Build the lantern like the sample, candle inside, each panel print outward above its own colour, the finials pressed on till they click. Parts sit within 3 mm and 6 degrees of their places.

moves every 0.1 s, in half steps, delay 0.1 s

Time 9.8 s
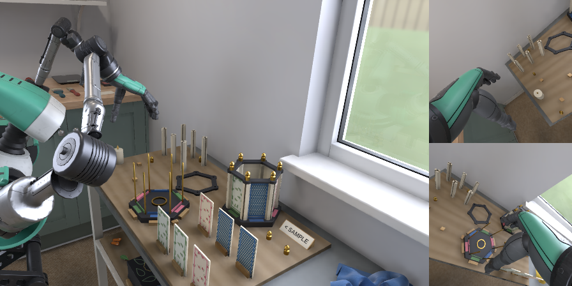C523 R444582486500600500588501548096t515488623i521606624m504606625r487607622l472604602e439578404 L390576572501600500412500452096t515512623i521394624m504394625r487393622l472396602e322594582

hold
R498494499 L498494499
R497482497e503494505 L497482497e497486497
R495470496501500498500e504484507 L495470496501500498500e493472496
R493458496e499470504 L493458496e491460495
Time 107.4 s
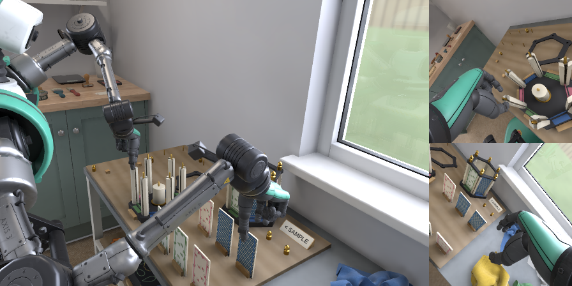C523 R525604391500600500557500582051t515512625i524577626m507580625r490540566l479539559e449592330 L444615485500600500506500400016t515475625i516430625m507457566r491459558l479462556e403527519

R502514528500508500500t500510500i500494500m500490500 L507466590500540500500m499500505r500501503
R503516532500510500500t500508500i500496500m500495500 L506480604500546500500r500500502l500499501e402498572
R503518534501510498500t500503500m500497500 L502488609500548500500m500500502r500500502e390508572
R503518534501510498500 L496490607500552500500i499500500m500500502l500499501e380538578
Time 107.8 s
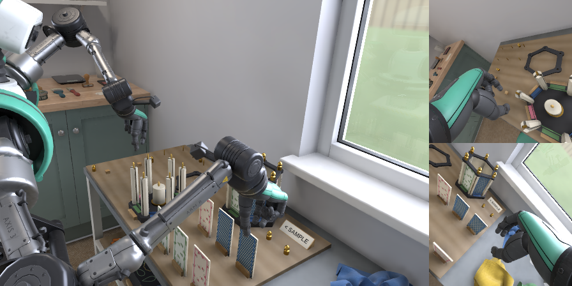C523 R525608398500600500563500578027t515525625i524567626m506568625r490540566l479539559e450593332 L445607506500600500475500403020t515477624i516429625m506457573r491461563l479462558e380525536

R503520532500512500500t500506499i499496499m500495499r500501499l500500499 L492492606500554500500r500500502l500500501e370578583
R503520534500512500500t500502500i500500499m500499500r500501500l501500500 L487492609501554498500l500500501e361604572
R503522534498510499500i500501500l500500501 L481494609501554498500e356614550
R504520530498510499500l500500501 L473492609501554498500r500499501e362606523
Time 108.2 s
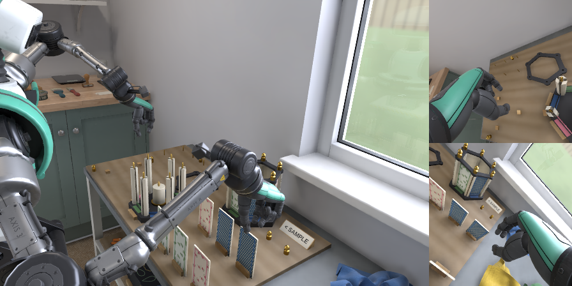C523 R526612404500600500569500573021t515528624i523564625m506565625r490540566l479539559e452594334 L444605526500600499444499417020t515478624i515428625m506457574r491461565l478461559e359538549

R502522528500510500500m500501500 L469492608502556501500e377588502
R501522525500508500500 L463490606502556501500
R502522523500508500500 L458492602500556500500
R502520521500506500500 L450490600500556500500
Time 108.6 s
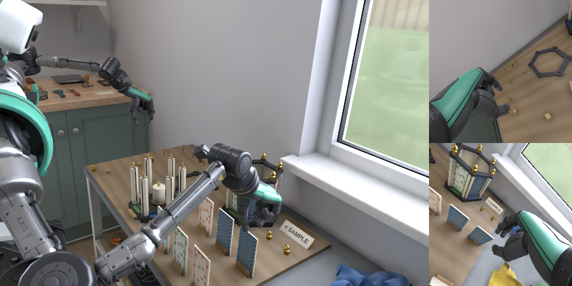C523 R526616410500600499573501568024t515527625i524567625m506566625r490541566l479539560e454596337 L437604548500600500416500445020t515478624i515428625m506457574r491460566l478461559e333557550

R503518520501506498500 L447492597500556500500
R502516515 L446492586502552501500
R501514511500504500500 L450494573502546501500
R500512506 L462494552502536501500
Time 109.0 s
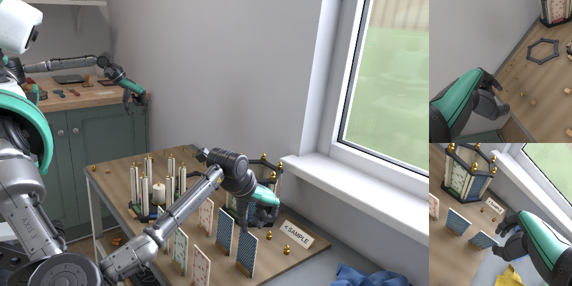C523 R527620414500600500576500565024t515527625i524567625m506566625r490541566l479539560e454599339 L426602568500600499402500481020t515478624i515428625m506457574r491460566l478461559e322566546

R500510506500502500500 L476496533500522500500
R501508504500502500500 L489498516500510500500
R501504502
hold
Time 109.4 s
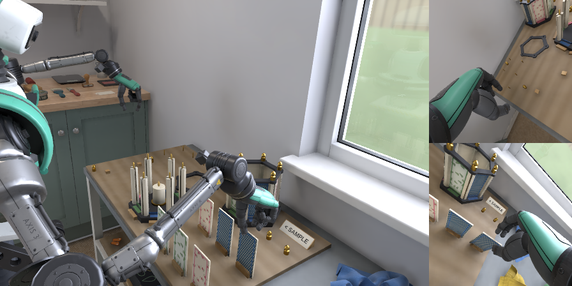C523 R527623415500600499577501563024t515527625i524567625m506566625r490541566l479539560e455600341 L420601576501600499400501499020t515478624i515428625m506457574r491460566l478461559e321566546

hold
hold
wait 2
L501500498
hold
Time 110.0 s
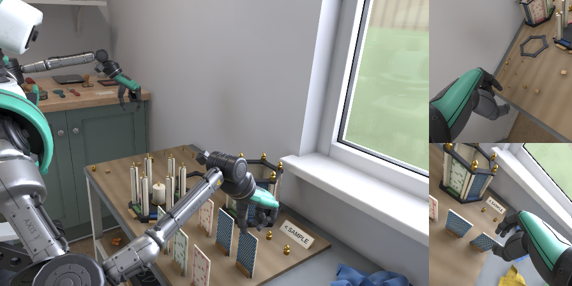C523 R527623416500600499578501563024t515527625i524567625m506566625r490541566l479539560e455600341 L420602576500600500400500499020t515478624i515428625m506457574r491460566l478461559e321566546

hold
hold
R496516505503498497500t500505500i500495500m500495500
R493530509506496493500t500505499i500498499m500498499r500500499l500500499
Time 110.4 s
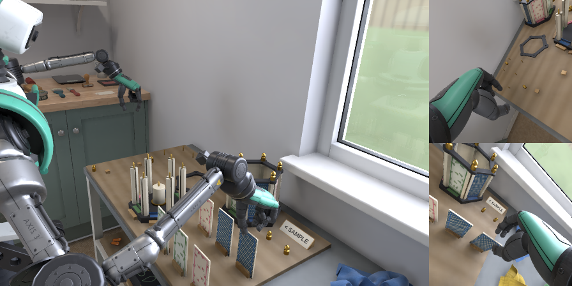C523 R527623416500600500578500563024t515527625i524567625m506566625r490541566l479539560e455600341 L420602576500600500400500499020t515478624i515428625m506457574r491460566l478461559e321566546

R494536507t500502500i500498500m500498500r500499500
R497528503503498497500t500501500i500499500m500499500
R499516502t500505499i500496500m500497500r500500499
R500504500t500499500i500499500m500501500r500501500l501500501
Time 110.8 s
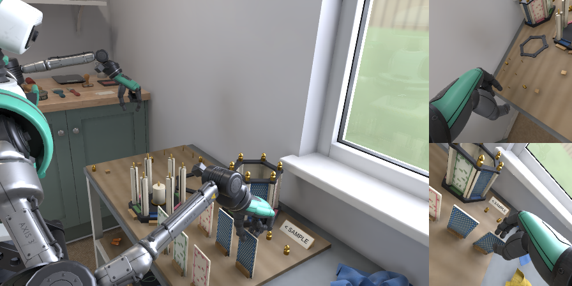C523 R526630417503600503576496565017t515531624i524563625m506563625r490540566l478539559e451603339 L420602576500600500400500499020t515478624i515428625m506457574r491460566l478461559e321566546

Rt500505499i500498499m500498499r500500499l501500500
Rt500498500i500501500m500501500r500500501
Rt500504500i498498500m499497500
Rt501507499i498495498m499497500
Rm499497500
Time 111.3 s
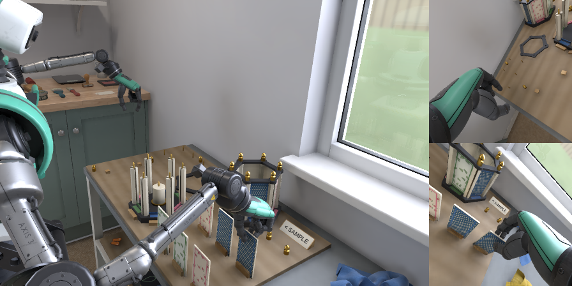C523 R526630417503600503576496565012t515534624i523561625m506561625r490540566l479539559e451603339 L420602576500600500400500499020t515478624i515428625m506457574r491460566l478461559e321566546

Rt501508498i499494498m499497500
Rt501508498m499497500
Rm499497500
Rt500507499i499496499m499496500
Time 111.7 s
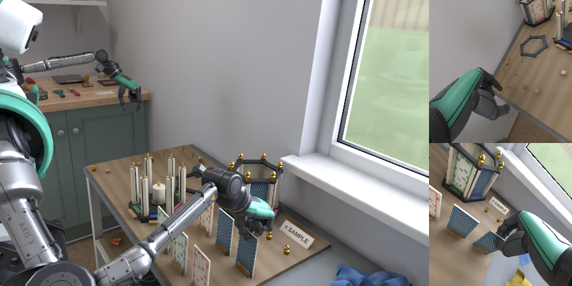C523 R526630417503600503576496565000t516542623i521557624m505557625r490540566l479539559e451603339 L420602576500600500400500499020t515478624i515428625m506457574r491460566l478461559e321566546

Rt500508498i499495498m500496499
Rt500509497m500496499
Rt500513495m500495498
Rt501514494m500494497
hold
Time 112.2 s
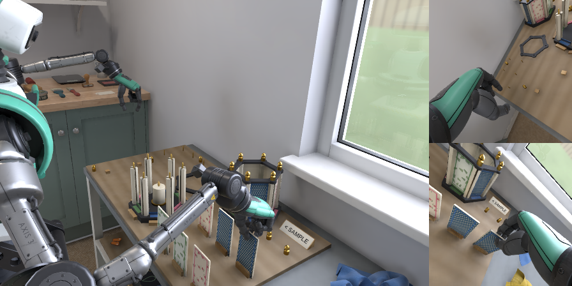C523 R526630417503600503576496565000t516543623i521557624m504556625r490540566l479539559e451603339 L420602576500600500400500499020t515478624i515428625m506457574r491460566l478461559e321566546

hold
R500492500t500508497m501495498
R500480500t501510496
R500460500
R498442501500498500500
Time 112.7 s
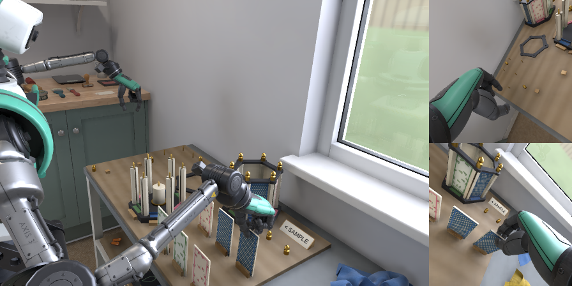C523 R526627417503600503576496565000t516543623i521557624m504556625r490540566l479539559e452602339 L420602576500600500400500499020t515478624i515428625m506457574r491460566l478461559e321566546

R494420507500496500500
R491408510500496500500m500496498
R483400516500492500500
R474402524499488502500
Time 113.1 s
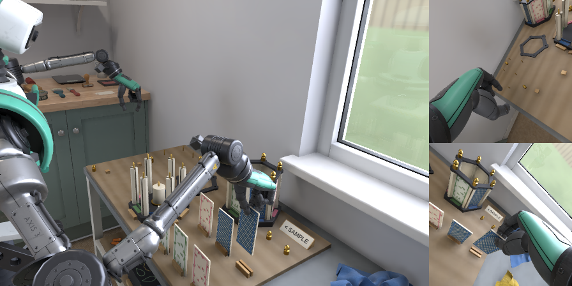C523 R525610418504600503574496567000t516543623i521557624m504556625r490540566l479539559e456598340 L420602576500600500400500499020t515478624i515428625m506457574r491460566l478461559e321566546

R458418536499480502500
R442438548500472500500
R427458560500466500500
R418472568499462502500
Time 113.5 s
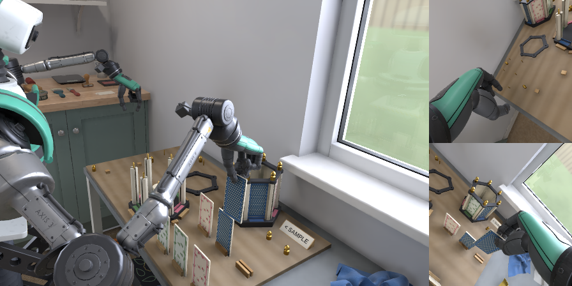C523 R513594428503600503560496580000t516543623i521557624m504556625r490540566l479539559e463594347 L420602576500600500400500499020t515478624i515428625m506457574r491460566l478461559e321566546

R412478573499458502500
R412480575499458502500
R412480573500458500500
R412480573500460500500
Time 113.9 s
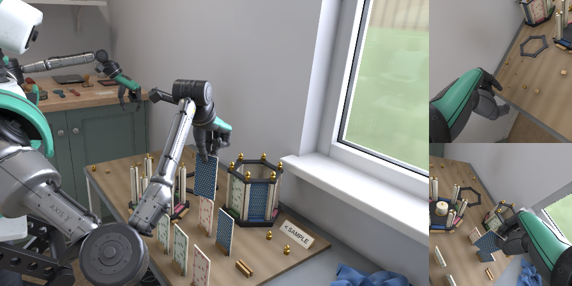C523 R494590443501600502534498594000t516543623i521557624m504556625r490540566l479539559e468595357 L420602576500600500400500499020t515478624i515428625m506457574r491460566l478461559e321566546

R412480573501460502500
R412480573501458502500
R413482571499458502500
R414482569500460500500
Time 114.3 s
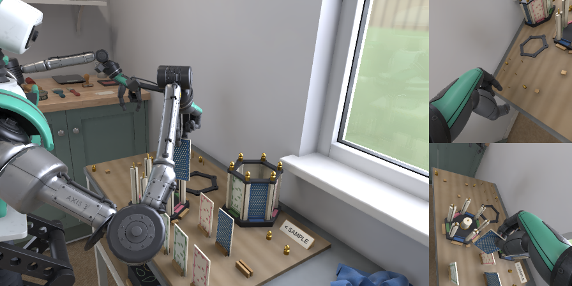C523 R476586458500600502504498600000t516543623i521557624m504556625r490540566l479539559e473595372 L420602576500600500400500499020t515478624i515428625m506457574r491460566l478461559e321566546

R427488560500468500500
R443496546500474500500
R465504527500484500500
R482506513501492502500
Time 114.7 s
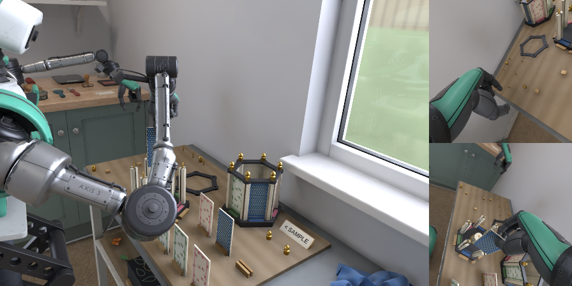C523 R464585468500600501485499599000t516543623i521557624m504556625r490540566l479539559e474594383 L420602576500600500400500499020t515478624i515428625m506457574r491460566l478461559e321566546

hold
hold
hold
R502502499502496501500
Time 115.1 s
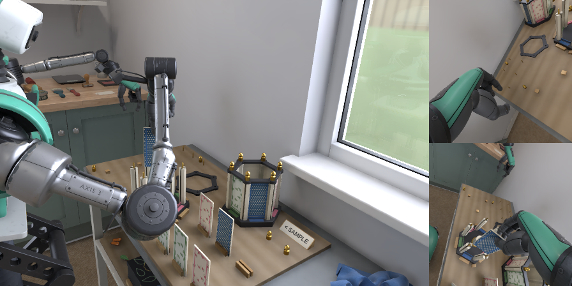C523 R463586469499600501484499599000t516543623i521557624m504556625r490540566l479539559e474595384 L420602576500600500400500499020t515478624i515428625m506457574r491460566l478461559e321566546

R503506497504494499500
R504514495504492501500
R504520495504492501500
R503528497
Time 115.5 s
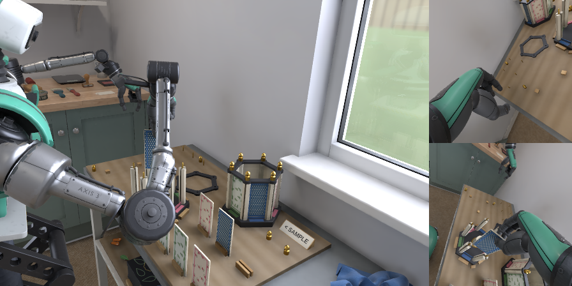C523 R463588468498600503479496598000t516543623i521557624m504556625r490540566l479539559e473597383 L420602576500600500400500499020t515478624i515428625m506457574r491460566l478461559e321566546

R502530501
R500528500
R500524500
R500518500
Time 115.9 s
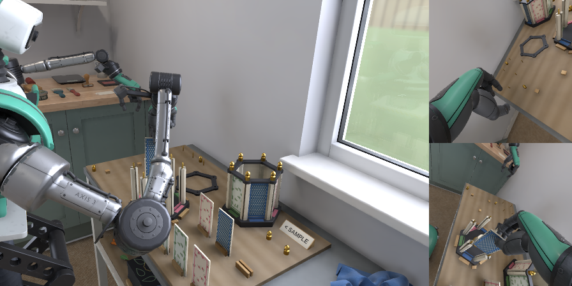C523 R464595468498600504478496597000t516543623i521557624m504556625r490540566l479539559e471601379 L420602576500600500400500499020t515478624i515428625m506457574r491460566l478461559e321566546

R500510500
R500506500
hold
hold
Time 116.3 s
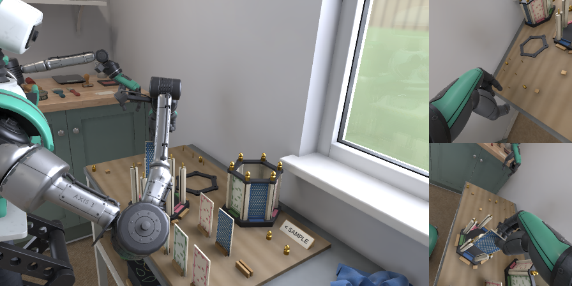C523 R464596468498600504478496597000t516543623i521557624m504556625r490540566l479539559e470601379 L420602576500600500400500499020t515478624i515428625m506457574r491460566l478461559e321566546

hold
R499504496502500501500
R500514492504500499500
R501534490508500500500
R501552490508500500500
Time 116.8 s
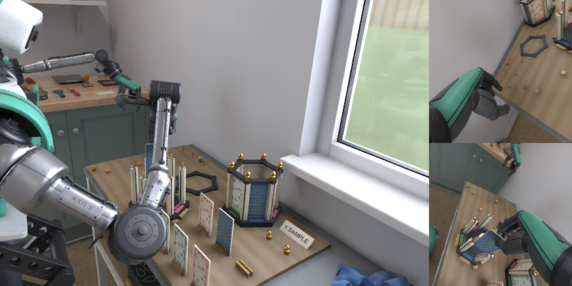C523 R464600467498600507478492597000t516543623i521557624m504556625r490540566l479539559e468604375 L420602576500600500400500499020t515478624i515428625m506457574r491460566l478461559e321566546

R500568492
R501576496e467534470
R500578500
R500570500
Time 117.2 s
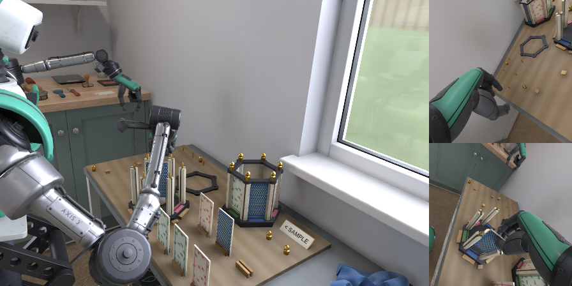C523 R464613466498600509477490597000t516543623i521557624m504556625r490540566l479539559e463609369 L420602576500600500400500499020t515478624i515428625m506457574r491460566l478461559e321566546

R500554500
R501536498
R500520500
R500512500
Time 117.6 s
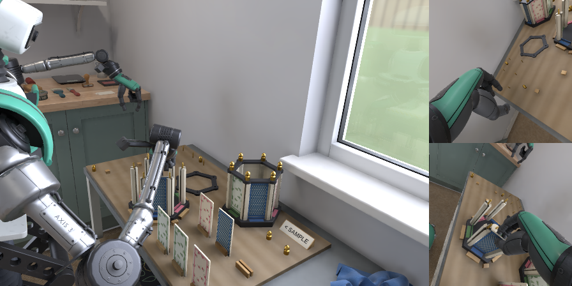C523 R464623466498600509477490597000t516543623i521558624m504556625r490540566l479539559e459613365 L420602576500600500400500499020t515478624i515428625m506457574r491460566l478461559e321566546

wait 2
Rt500508497i500496499m500497499
Rt500503499i500499499m500499499
Rt500499500i500501500m500501500
Rt500498500i500501500m500501500
Rt500498500i500502500m500502500
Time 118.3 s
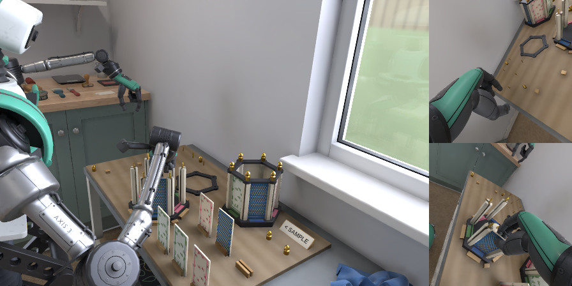C523 R464624466498600509477490597000t516542623i521559624m504557625r490540566l479539559e458613365 L420602576500600500400500499020t515478624i515428625m506457574r491460566l478461559e321566546

Rt500498500i500502500m500503500
Rt500492500i500506500m500507500
Rt499489501i501508501m501508500
Rt499489501i502507501
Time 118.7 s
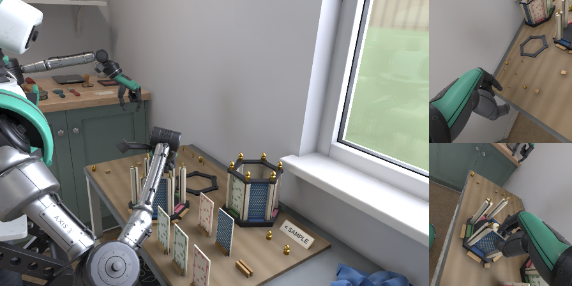C523 R464624466498600509477490597013t516535623i521564624m504563625r490540566l479539559e458613365 L420602576500600500400500499020t515478624i515428625m506457574r491460566l478461559e321566546

Ri502503501m501503500
Rt500496501i502500501
Ri501498500m501501500
R500496500
R500488500i500499500m501500500
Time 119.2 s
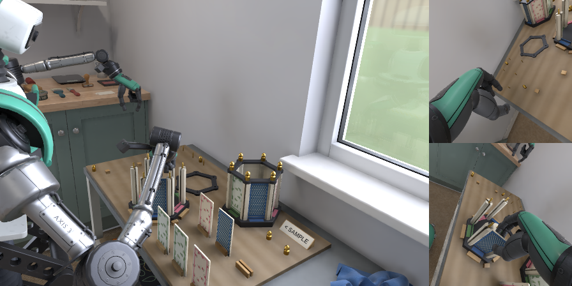C523 R464624466498600509477490597024t515528625i524567625m506566625r490540566l479539559e458613365 L420602576500600500400500499020t515478624i515428625m506457574r491460566l478461559e321566546

R500478500
R501464496500494500500
R502454492500486500500
R504458485500472500500
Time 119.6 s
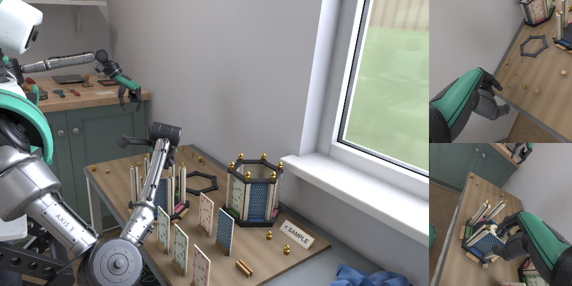C523 R464620466498600509476490597023t515528625i524566625m507566625r490540566l479539559e460612366 L420602576500600500400500499020t515478624i515428625m506457574r491460566l478461559e321566546

R506470479500458500500
R508486471500444500500
R510496465500436500500
R511504463498434499500
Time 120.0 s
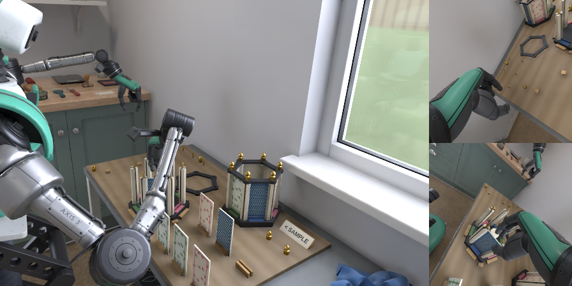C523 R465614461495600508444490583023t515528625i524566625m507566625r490540566l479539559e465608369 L420602576500600500400500499020t515478624i515428625m506457574r491460566l478461559e321566546

R510506465498432499500
R509506467498432499500e525470522
R509506467498432499500e535450510
R510506465499432498500e536440506
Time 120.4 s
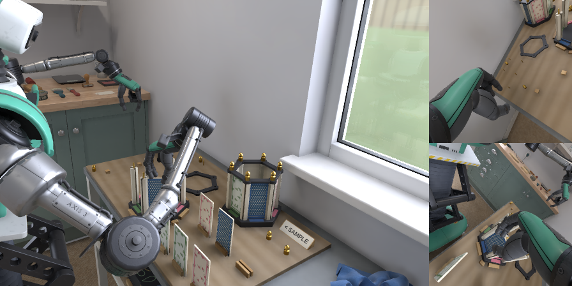C523 R467614453492600504412491547023t515528625i524566625m507566625r490540566l479539559e470601373 L420602576500600500400500499020t515478624i515428625m506457574r491460566l478461559e321566546

R510506465499432498500e531440509
R510506465498434499500e528440510
R510506465498434499500e524442511
R510506465501432498500e521442512
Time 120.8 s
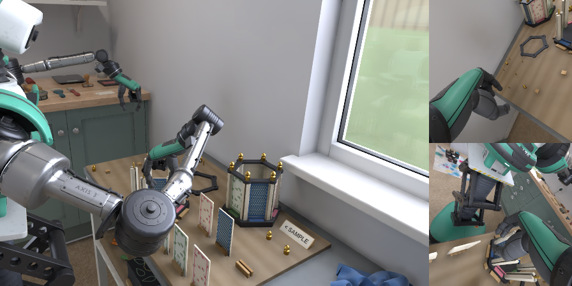C523 R470616446491600499400491500023t515528625i524566625m507566625r490540566l479539559e476589375 L420602576500600500400500499020t515478624i515428625m506457574r491460566l478461559e321566546

R510504465501432498500e522428510
R510508465499434498500e521416508
R509510467499438498500e514418508
R508516473498450499500e508442509
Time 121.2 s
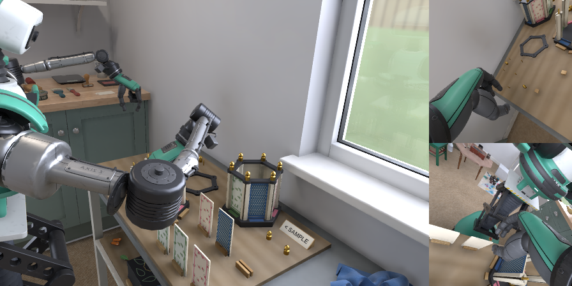C523 R472617438494600495412492454023t515528625i524566625m507566625r490540566l479539559e480573377 L420602576500600500400500499020t515478624i515428625m506457574r491460566l478461559e321566546

R506522481498464499500e504470509
R503524490500478500500e502488507
R501518496500490500500e501492504
hold
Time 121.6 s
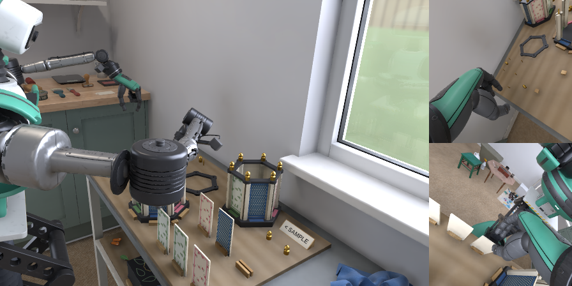C523 R473621435495600493424492435023t515528625i524566625m507566625r490540566l479539559e480569378 L420602576500600500400500499020t515478624i515428625m506457574r491460566l478461559e321566546

R500502500
hold
hold
R498518499505500497500t500504499i500498500m500498500e500494494
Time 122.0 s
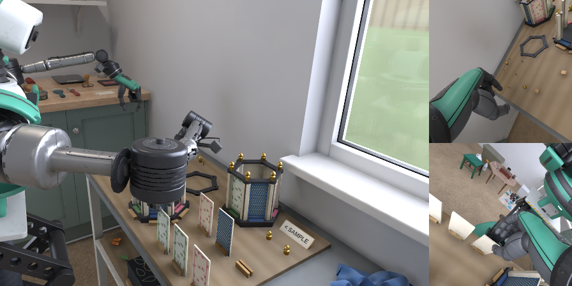C523 R473622434495600493425491435023t515528625i524566625m507566625r490540566l479539559e480568378 L420602576500600500400500499020t515478624i515428625m506457574r491460566l478461559e321566546

R499534498509500496500i500495500m500495500e499490489
R501536496507500496500t500502500i500498500m500498500e499496489
R501530498t500504499m500499499r500500499
R500518500t500500501i500499500m500499500r499500500
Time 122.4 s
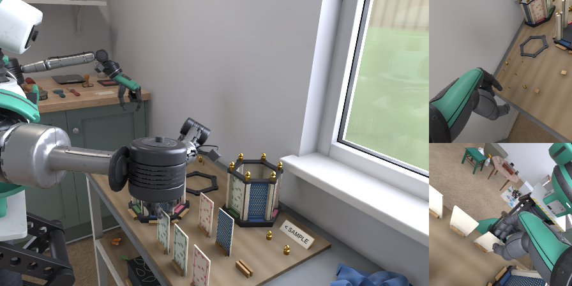C523 R473629434497600498425496434017t515531624i524563625m507563625r490540566l479539559e480567376 L420602576500600500400500499020t515478624i515428625m506457574r491460566l478461559e321566546

Rt500502500r500500499
R500500500t500505498i500496499m500496499r500500498l500500499
Rt500501500i500499500m500499500r500500501l500500501
Rt500504500i498498500m499497500r500500501l500500501
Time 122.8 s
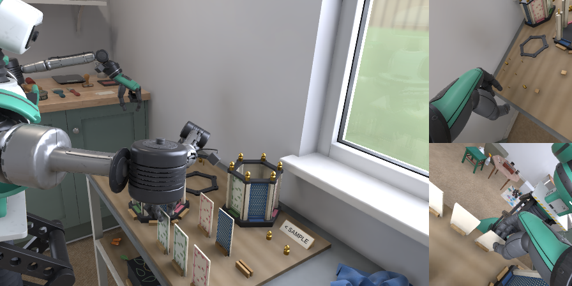C523 R473630434497600498425496434011t515535623i524561625m507561624r490540565l479539559e480568377 L420602576500600500400500499020t515478624i515428625m506457574r491460566l478461559e321566546

Rt500506500i498494498m499497500
Rt501508499i498494498m499496499
Rt501509498i499494498m499496499
Rt502510497i499495498m499496499
